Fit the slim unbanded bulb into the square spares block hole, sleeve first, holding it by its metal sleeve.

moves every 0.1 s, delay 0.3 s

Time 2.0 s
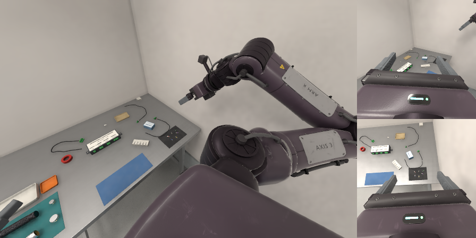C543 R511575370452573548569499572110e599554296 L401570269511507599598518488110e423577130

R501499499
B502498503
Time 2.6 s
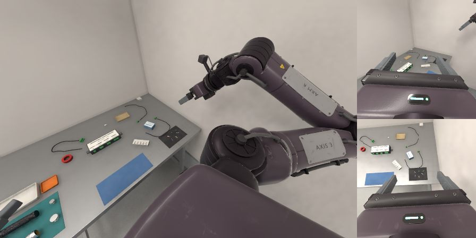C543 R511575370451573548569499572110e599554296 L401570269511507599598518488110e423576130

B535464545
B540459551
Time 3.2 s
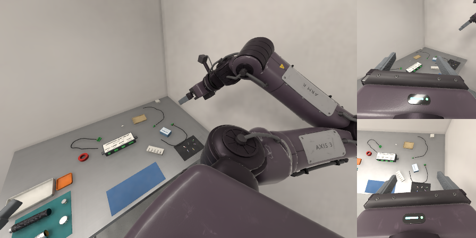C543 R511575370451573548569499572110e598553297 L401570269511507599598518488110e423577130

B545455558
B542457554
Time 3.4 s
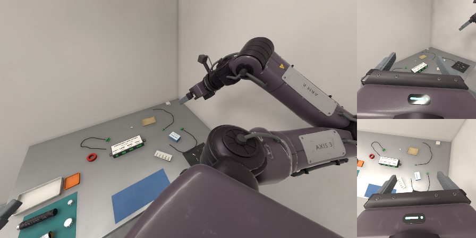C543 R511575370451573548569499572110e598553296 L401570269511507599598518488110e423577130

B538461549
B533466543
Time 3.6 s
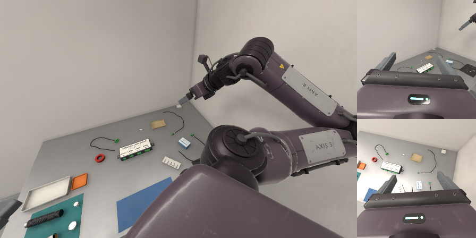C543 R511575370451573548569499572110e598553296 L401570269511507599598518488110e423576130

B527472536
L501499495 B520478527
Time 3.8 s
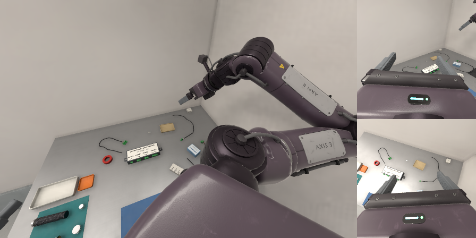C543 R511575370452573548569499572110e599553296 L401570269511507599598518488110e423576129

B513486517
B506494508
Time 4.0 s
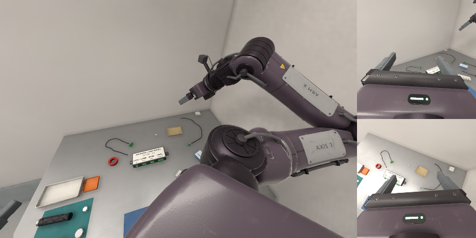C543 R511575369452573548569499572110e600553291 L401570268511507599598518488110e423576127

hold
hold
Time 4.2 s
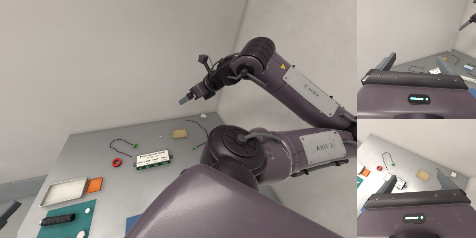C543 R511575369452573548569499572110e600553293 L402570268511507599598518488110e424576127

hold
hold
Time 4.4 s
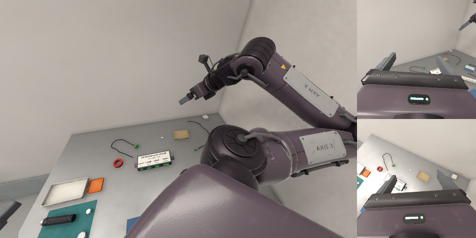C543 R511575369452573548569499572110e599554294 L402570268511507599598518488110e424576128

hold
hold
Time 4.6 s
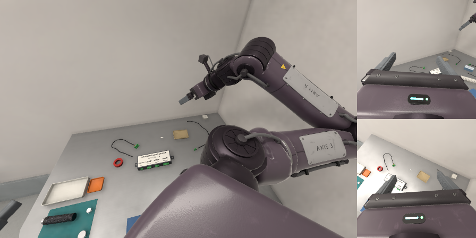C543 R511575370451573548569499572110e599554296 L402570269511507599598518488110e423576130

hold
hold
